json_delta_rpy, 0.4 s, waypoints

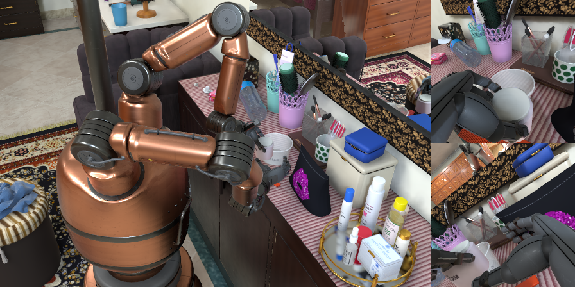R 443 146 114, -19 98 -8, 98 19 1, 77, tips 13 -5 104, 17 84 105, 3 84 105, -10 84 102. L 414 213 130, 64 2 -77, 4 -100 1, 36, tips 13 -7 105, 12 -73 105, 5 -38 52, -8 -36 47. Camera 438 -1014 979, -12 81 -57, 99 14 -1

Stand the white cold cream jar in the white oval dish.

{"right": {"position": {"x": 11.4, "y": -55.0, "z": 4.5}, "rotation": {"roll": 0.5, "pitch": 0.2, "yaw": 0.4}, "thumb": {"thumb_x": 0.0, "thumb_y": -0.2, "thumb_z": 0.0}, "index": {"index_x": 0.0, "index_y": 0.1, "index_z": 0.0}, "middle": {"middle_x": 0.0, "middle_y": 0.6, "middle_z": 0.0}, "ring": {"ring_x": -0.1, "ring_y": -0.2, "ring_z": 0.0}}, "left": {"position": {"x": -49.5, "y": 82.4, "z": -4.1}, "rotation": {"roll": 0.4, "pitch": -0.2, "yaw": 15.7}, "grip": 0.26, "thumb": {"thumb_x": 1.9, "thumb_y": -23.3, "thumb_z": -3.4}, "index": {"index_x": 2.3, "index_y": 23.3, "index_z": -3.0}, "middle": {"middle_x": 0.0, "middle_y": 0.0, "middle_z": 0.8}, "ring": {"ring_x": 0.0, "ring_y": 0.6, "ring_z": 0.4}}}
